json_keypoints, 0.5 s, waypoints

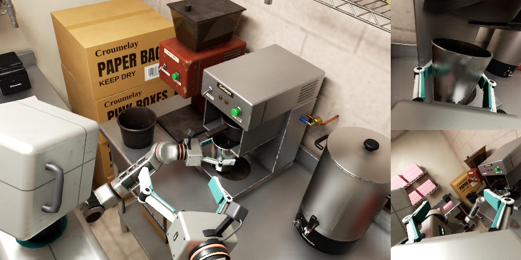R 298 -118 558, 35 93 -7, 85 -35 -38, 144. L 769 187 115, 90 -43 -10, -43 -90 0, 108. Camera 16 -486 1092, 49 57 -66, 80 -60 6
{"right": {"points": [255.4, -230.2, 566.8, 227.7, -89.4, 589.7, 367.7, -147.1, 527.0]}, "left": {"points": [661.3, 238.2, 127.5, 741.1, 128.7, 115.1, 796.6, 244.4, 115.0]}}

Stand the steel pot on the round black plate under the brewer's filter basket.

{"right": {"points": [255.1, -230.2, 566.7, 227.3, -89.4, 589.7, 367.5, -147.0, 527.0]}, "left": {"points": [691.4, 207.3, 115.0, 771.2, 100.6, 102.3, 824.6, 206.5, 102.2]}}
